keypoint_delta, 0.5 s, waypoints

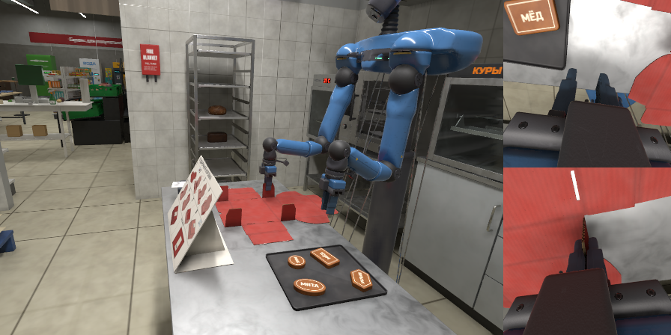R 104 539 1395, 0 100 0, -29 0 96, 7. L 301 460 992, -8 100 -4, -24 2 97, 30. Base. Camera 1398, 1 30 95, 100 -4 0

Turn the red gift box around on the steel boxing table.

R432499560506500514491500488 L500500500500500496498500505 B500500500
